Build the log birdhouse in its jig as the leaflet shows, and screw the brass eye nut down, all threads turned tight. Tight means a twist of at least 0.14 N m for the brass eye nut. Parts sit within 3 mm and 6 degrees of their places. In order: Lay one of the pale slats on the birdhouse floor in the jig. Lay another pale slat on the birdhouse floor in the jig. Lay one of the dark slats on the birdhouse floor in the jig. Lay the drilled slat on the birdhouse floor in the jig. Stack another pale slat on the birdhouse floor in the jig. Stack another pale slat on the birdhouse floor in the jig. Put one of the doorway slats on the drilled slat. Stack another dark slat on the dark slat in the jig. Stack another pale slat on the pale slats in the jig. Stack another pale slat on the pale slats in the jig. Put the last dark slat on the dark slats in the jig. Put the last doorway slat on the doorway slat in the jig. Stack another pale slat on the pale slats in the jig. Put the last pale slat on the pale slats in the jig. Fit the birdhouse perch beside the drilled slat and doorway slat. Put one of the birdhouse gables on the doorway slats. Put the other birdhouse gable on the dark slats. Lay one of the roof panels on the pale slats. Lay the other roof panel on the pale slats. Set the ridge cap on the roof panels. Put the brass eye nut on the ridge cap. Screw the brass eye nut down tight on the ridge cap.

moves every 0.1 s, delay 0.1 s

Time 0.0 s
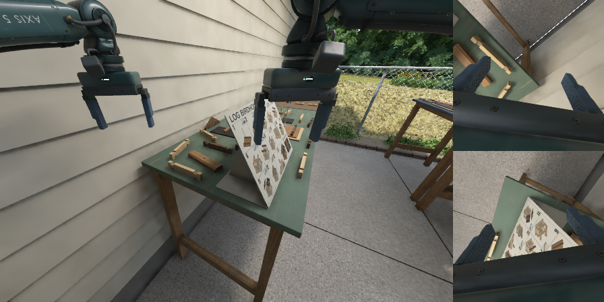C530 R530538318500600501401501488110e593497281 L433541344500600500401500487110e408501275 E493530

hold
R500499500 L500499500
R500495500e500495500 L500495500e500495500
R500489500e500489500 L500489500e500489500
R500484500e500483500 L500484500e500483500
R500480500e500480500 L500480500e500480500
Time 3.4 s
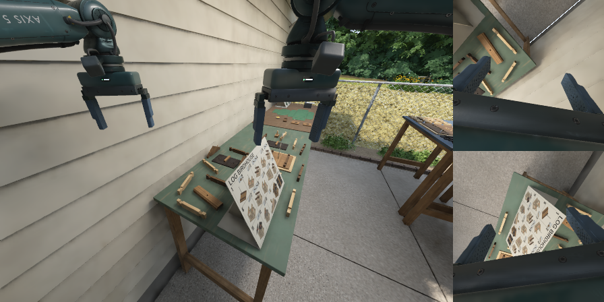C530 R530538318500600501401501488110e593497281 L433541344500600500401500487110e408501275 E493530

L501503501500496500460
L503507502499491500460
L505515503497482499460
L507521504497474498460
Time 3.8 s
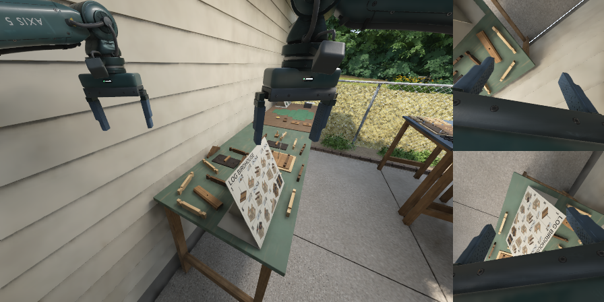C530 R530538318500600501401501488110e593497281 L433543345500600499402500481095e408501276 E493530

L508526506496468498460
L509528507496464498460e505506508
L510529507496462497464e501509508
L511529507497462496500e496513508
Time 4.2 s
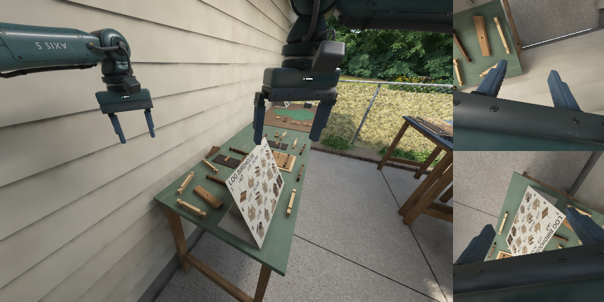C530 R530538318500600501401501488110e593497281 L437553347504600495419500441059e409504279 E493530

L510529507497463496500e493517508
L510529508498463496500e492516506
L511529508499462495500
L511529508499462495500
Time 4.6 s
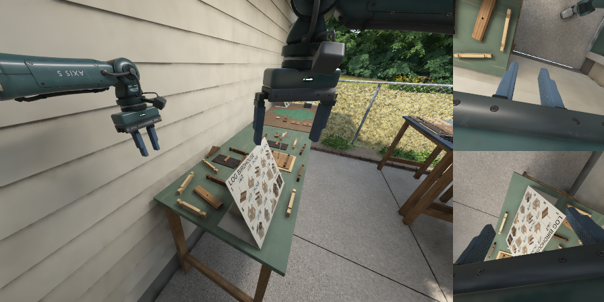C530 R530538318500600501401501488110e593497281 L442567350514599496469500405032e406512283 E493530

L510529509499462495500e492512502
L509529510500462495500e491511500
L509528510502462495500e492508499
L509528509502463495500e493508500
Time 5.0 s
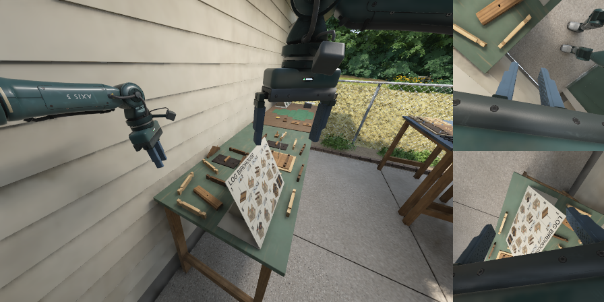C530 R530538318500600501401500488110e593497281 L446580354521598505524500403032e404516283 E493530

L510528509502463495500e495508501
L509529510503462496500e497509503
L508529511504462497500e500509504
L507529510504462497500e502511506
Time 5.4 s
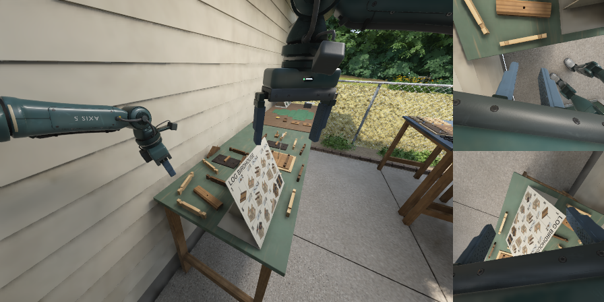C530 R530538318500600501401501488110e593497281 L450592358520596520571500430032e402520285 E493530

L507529510504462497500e504515509
L507529510505462497500e509513511
L506529510505461498500e515512513
L506529508505461499500e519515515
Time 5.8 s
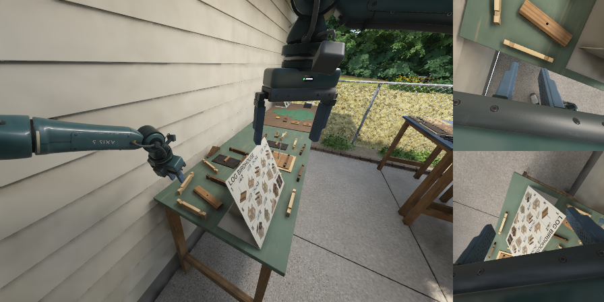C530 R530538318500600501401501488110e593497281 L453603362510594533596500470032e404524288 E493530

L505528508505462500500e524518517
L504528508505462501500e527521517
L504529508505461501500e531525517
L505529506505461502500e536527516
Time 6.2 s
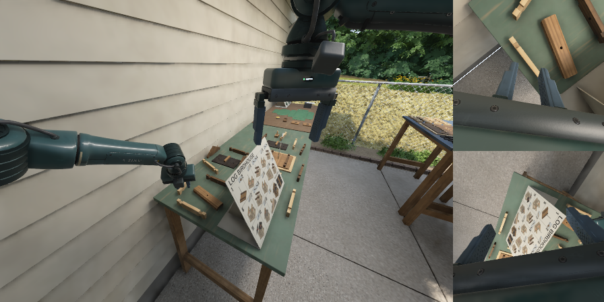C530 R530538318500600501401501488110e593497281 L455615365489591539597501525032e414532295 E493530

L505529505504462502500e541527514
L505528504504464503500e544529511
L504527503503470503500
L503524502502477502500
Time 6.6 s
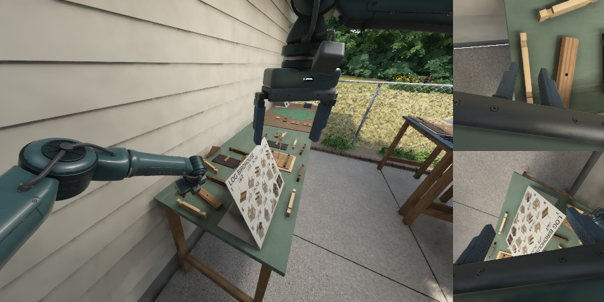C530 R530538318500600501401501488110e593497281 L457629368463588531565501576032e435547301 E493530

L501517501502485501500
L500511500501493501500
L500505500
L501502500500500500500
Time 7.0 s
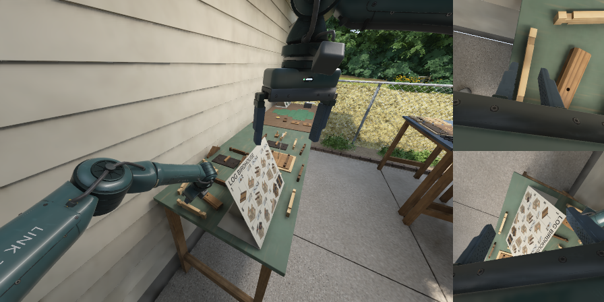C530 R530538318500600501401501488110e593497281 L458636368456586525550500587032e441554301 E493530

hold
hold
L500504500
L499510500
L499519500e501519498
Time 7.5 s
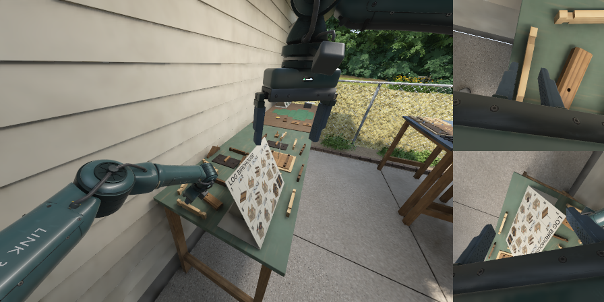C530 R530538318500600501401501488110e593497281 L458637368456586525550500587032e442555301 E493530

L499525500
L499528500
L500525500
L500519500
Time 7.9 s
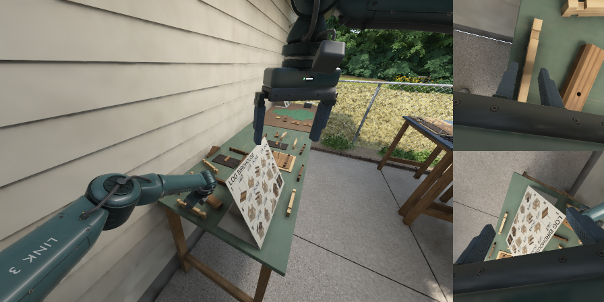C530 R530537318500600501401501488110e593497281 L458646368456587525550500587032e444563300 E493530

L500512500
L500506500
hold
hold
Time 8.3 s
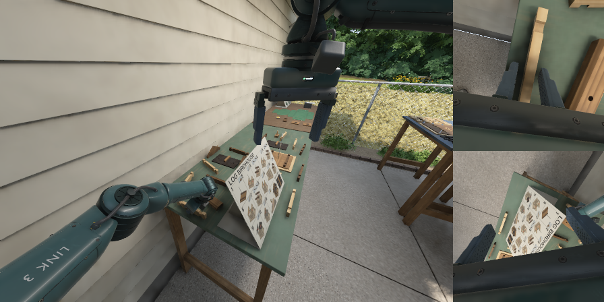C530 R530537318500600501401501488110e593497281 L458652368456587525550500587032e446568299 E493530

hold
L500500500500500500468
hold
hold
hold
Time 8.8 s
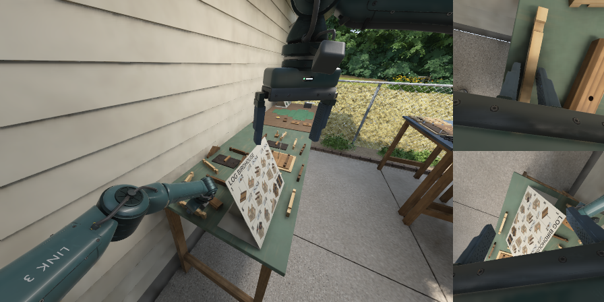C530 R530538318500600501401501488110e593497281 L458652368456586525550500587021e446568299 E493530

hold
hold
L500498500
L500494500
L500484500
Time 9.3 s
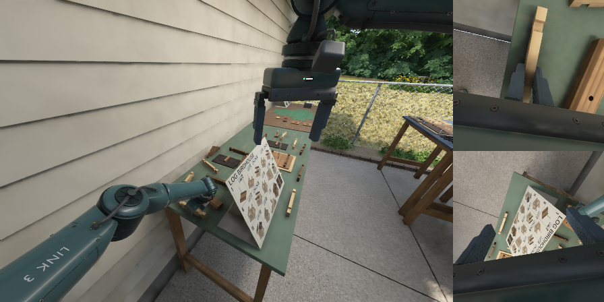C530 R530538318500600501401500488110e593497281 L458651368456586525550500587013e445567299 E493530

L500473500
L500459500
L500448499
L500441498
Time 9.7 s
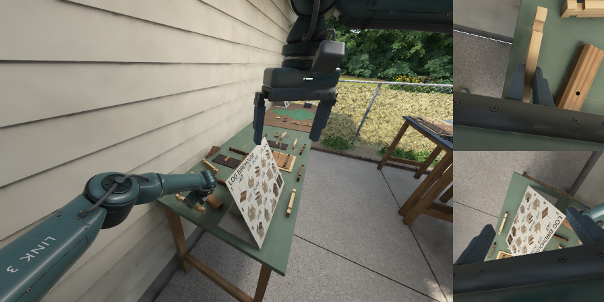C530 R530538318500600501401500488110e593497281 L458638368457586525550500587013e439554301 E493530

L501438496
L501437495500501500500
L501437494
L500437494
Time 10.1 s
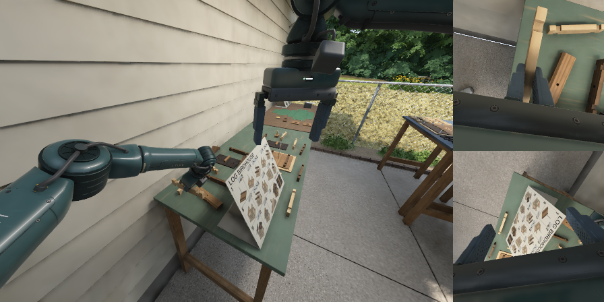C530 R530538318500600501401500488110e593497281 L458612366457586526551499586013e432537300 E493530

L500437493
L501441493
L501447494
L501459496
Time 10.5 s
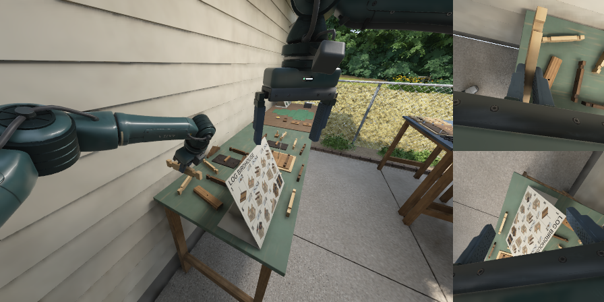C530 R530538318500600501401500488110e593497281 L458586364457586526551500586013e429524297 E493530

L500473498
L500486499500501500500
hold
L499499500
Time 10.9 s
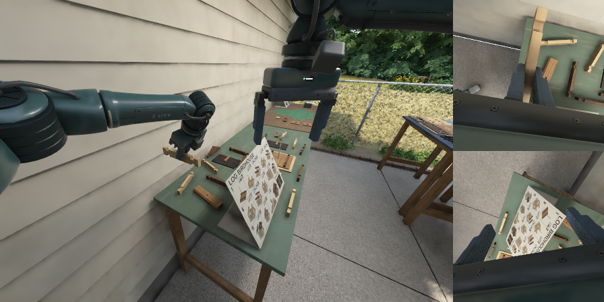C530 R530538318500600501401500488110e593497281 L458576363457586526551500586013e429520295 E493530

hold
L500500500
hold
B500496500
B500492500
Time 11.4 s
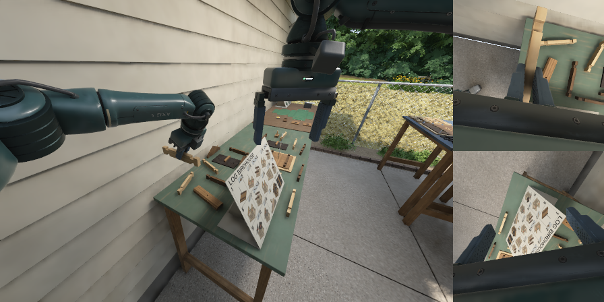C530 R530537318500600501401501488110e593497281 L458576363457586526551500586013e429520295 E493530

B501488500
B501485501
B501481501
B502477501
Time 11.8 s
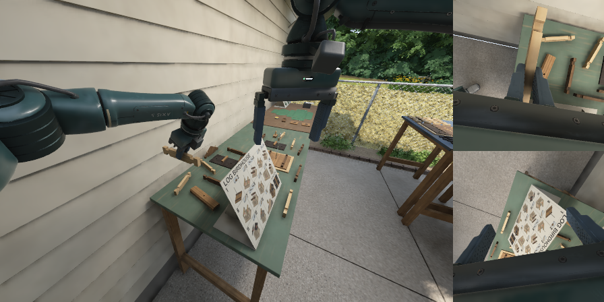C530 R530537318501600501401501488110e593497281 L458576363457586526551500586013e429520295 E493530

B502474500
B502471501
B502468501
B502466501
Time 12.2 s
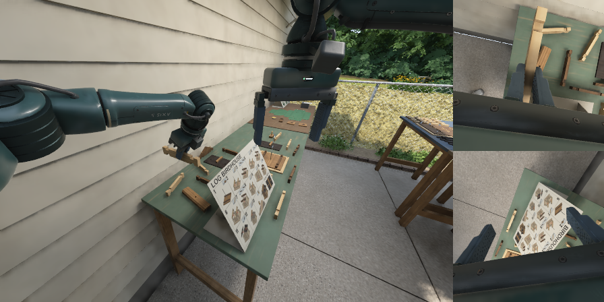C530 R530537318501600501401501488110e593497281 L458576363457586526551500586013e429520295 E493530

B502464501
B502463501
B502462501
B503461501
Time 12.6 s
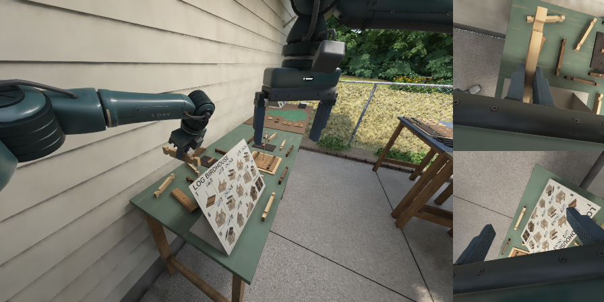C530 R530538318500600501401501488110e593497281 L458576363457586526551500586013e429520295 E493530

B503460501
B503461501
B502462501
B502462501
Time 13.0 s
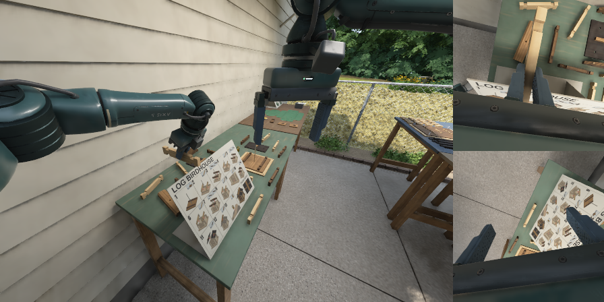C530 R530538318500600501401500488110e593497281 L458576363457586526551500586013e429520295 E493530

B502463501
B502465501
B502468501
B502471501
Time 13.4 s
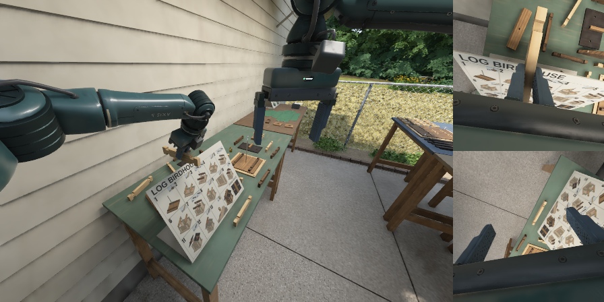C530 R530538318500600501401500488110e593497281 L458576363457586526551500586013e429520295 E493530

B502473501
B502476501
B501480501
B501483500
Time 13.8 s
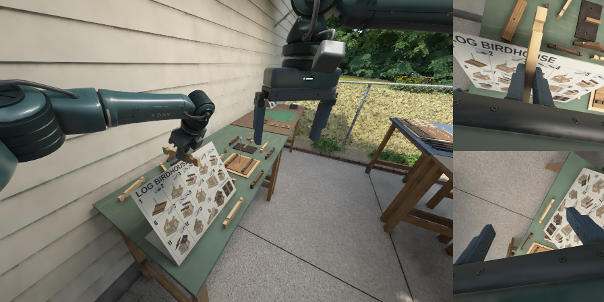C530 R530538318500600501401500488110e592497281 L458576363457586526551500586013e428520295 E493530

B501487500
B501491500
B500495500
B500497500
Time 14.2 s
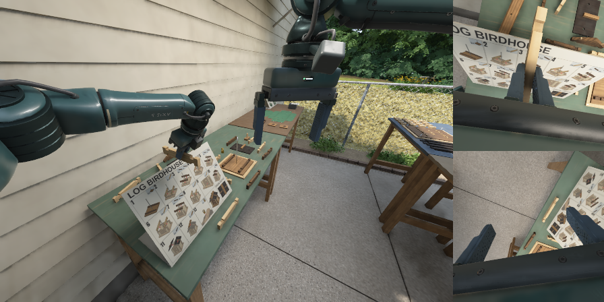C530 R530538318500600501401500488110e593497281 L458576363457586526551500586013e429520295 E493530

B503496500
B506492501
B510486501
B513481501
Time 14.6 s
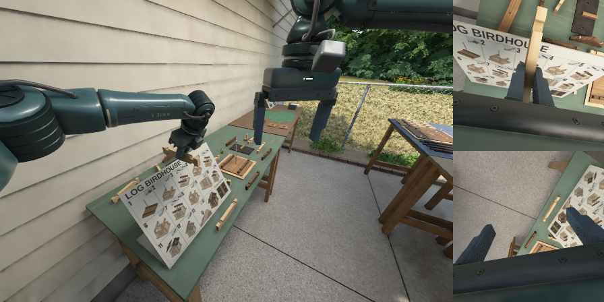C530 R530537318501600501401501488110e593497281 L458576363457586526551500586013e429520295 E493530

B516476501
B518472501
B520469502
B523467502
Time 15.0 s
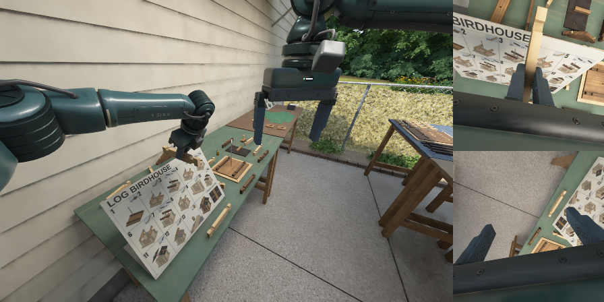C530 R530537318501600501401501488110e592497280 L458576363457586526551500586013e428520294 E493530

B524465502
B525463502
B525462502
B526462502
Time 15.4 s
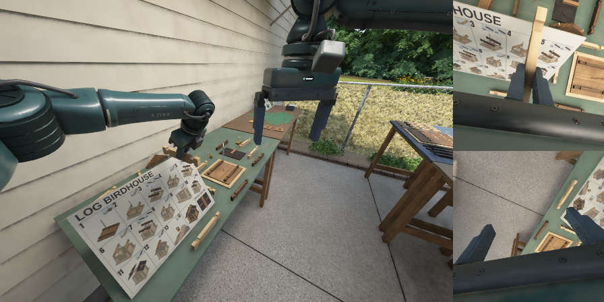C530 R530537318500600501401501488110e593497281 L458576363457586526551500586013e429520295 E493530

B525463502
B524464502
B523466501
B521469501
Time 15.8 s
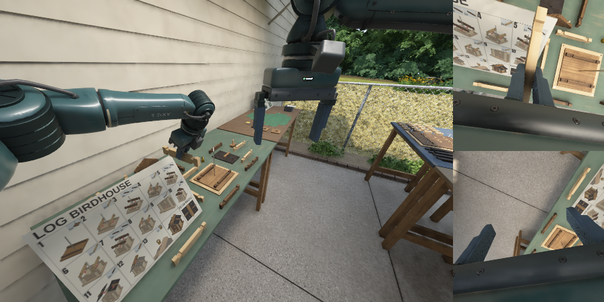C530 R530538318500600501401500488110e593497281 L458576363457586526551500586013e429520295 E493530

B519473501
B516476502
B513480501
B510485501
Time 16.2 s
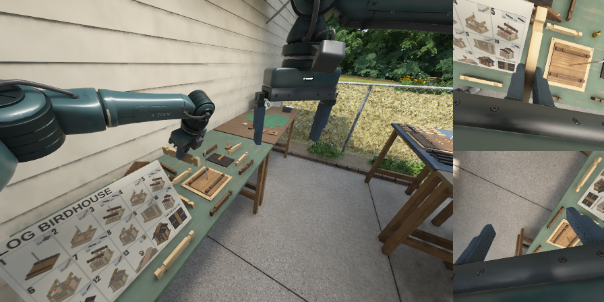C530 R530538318500600501401500488110e593497281 L458576363457586526551500586013e429520295 E493530

B507490501
B504495500
B505498500
B514498501
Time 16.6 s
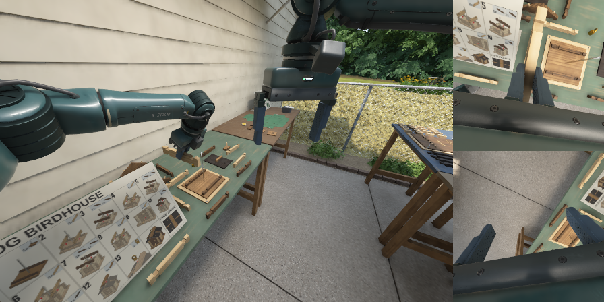C530 R530538318500600501401500488110e593497281 L458576363457586526551500586013e429520295 E493530

B528495502
B541493502
B551492502
B559491503
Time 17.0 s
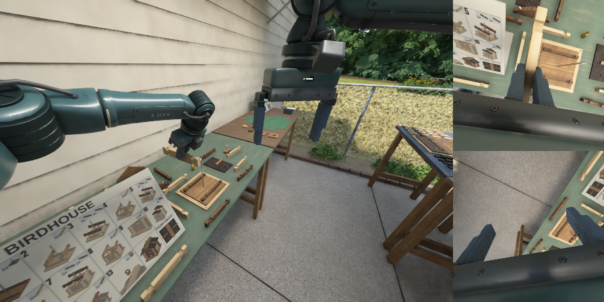C530 R530537318500600501401501488110e593497278 L458575363457586526551500586013e429520293 E493530

B562490503
B562490503
B557491503
B550492503
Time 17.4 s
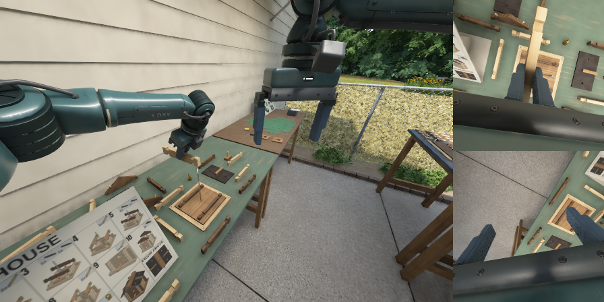C530 R530538318500600500401500488110e593497281 L458576363457586526551500586013e429520295 E493530

B540494502
B527496501
B513498500
hold
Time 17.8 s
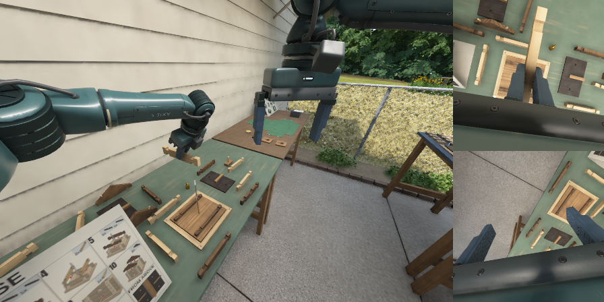C530 R530538318500600500401500488110e593497280 L458576362457587526551500586013e429520294 E493530

hold
hold
hold
hold
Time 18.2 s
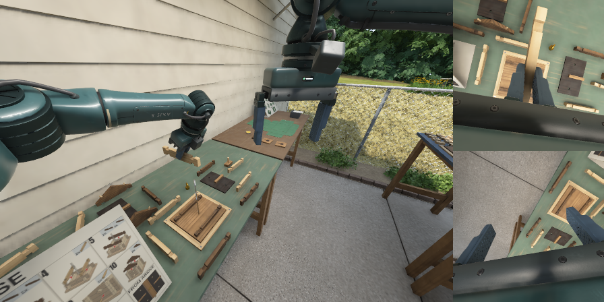C530 R530537318500600501401501488110e593497281 L458575363457586526551500586013e429520295 E493530

hold
hold
R500493500500500500460 L500507497
R500486500500500500460 L501516494500501500500
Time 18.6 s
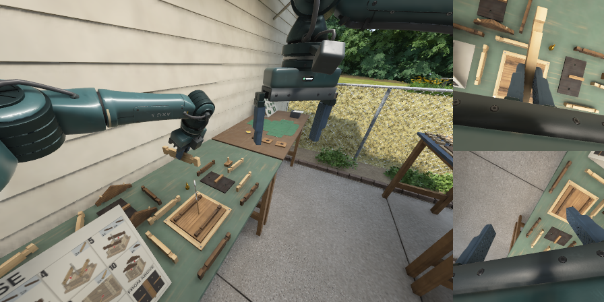C530 R530537318500600501401501488110e593497281 L458576363457586526551500586013e429520295 E493530

R499479500500500500460 L501530489
R499476500500500500460 L502542484500501500500
R500478500500500500460 L503553481500502500500
R500483500500500500460 L503558482
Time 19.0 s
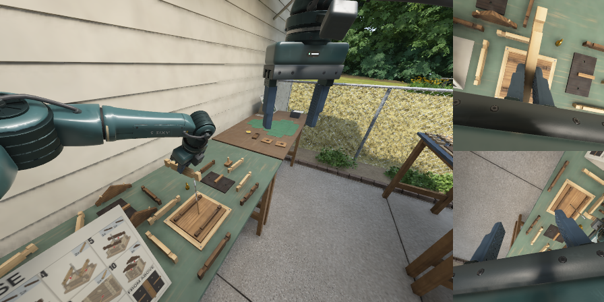C530 R530528318500600501401500488074e591495281 L459590357457586527553500585013e426524296 E493530

R500491500500500500463 L502561484500501500500
R500497500 L502561487500501500500
L502562490
L502561492e509532506
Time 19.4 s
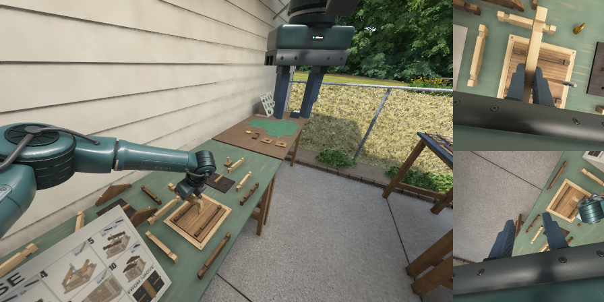C530 R530525318500600501401500488033e590494280 L460619350458586528554500584013e426539299 E493530

L500554495e509529504
Re499497497 L500545497e508526503
L500530498
L500517499
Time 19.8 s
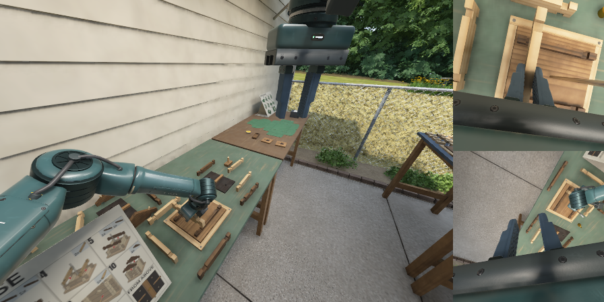C530 R530525318500600501401500488032e590493279 L460639348458586527554500584013e429550301 E493530

L500507500
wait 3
L500499500
hold
L500499500
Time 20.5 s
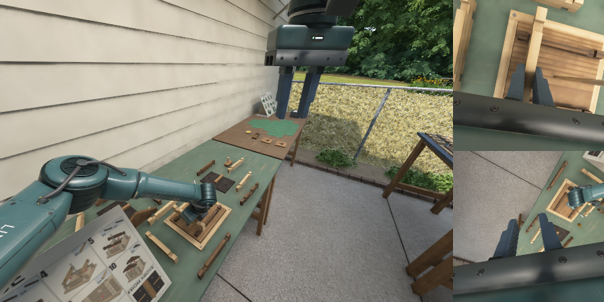C530 R530525318500600501401500488032e590493280 L460640348458586528554500584013e430551301 E493530

hold
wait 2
L499504499500501500500
L499508498
L499510499
